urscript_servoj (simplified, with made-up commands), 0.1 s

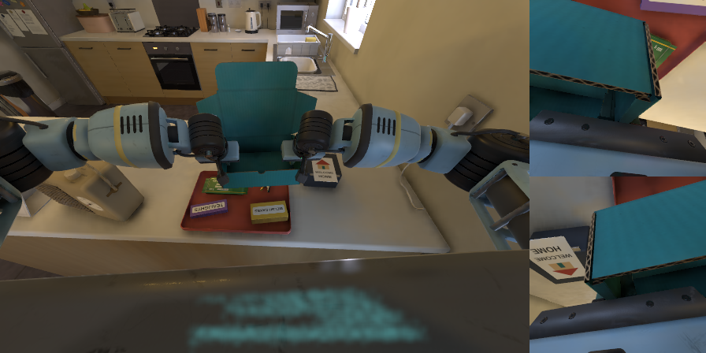R joints 91 35 -88 108 -125 81 -105, 513 -128 118, 48 1 -88, -1 100 1, 9. L joints 100 29 -99 106 -122 76 -97, 520 103 119, 50 1 -86, -1 100 0, 9. Torso joints 513. Base. Head -3 49. Camera 97 -4 525, 66 -4 -75, -6 -100 0
right: servoj([1.5827, 0.6044, -1.5352, 1.8902, -2.1770, 1.4180, -1.8286])
right: rq_move(234)
left: servoj([1.7454, 0.5113, -1.7359, 1.8423, -2.1238, 1.3236, -1.6948])
left: rq_move(234)
set_torso([0.513])
set_base([0.000, 0.000, 0.0000])
set_head([-0.0565, 0.8536])

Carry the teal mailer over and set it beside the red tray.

right: servoj([1.5684, 0.5472, -1.5433, 1.7771, -2.2032, 1.3981, -1.8202])
right: rq_move(237)
left: servoj([1.7263, 0.4957, -1.7383, 1.7144, -2.1076, 1.2337, -1.8350])
left: rq_move(236)
set_base([0.000, 0.000, -0.0002])
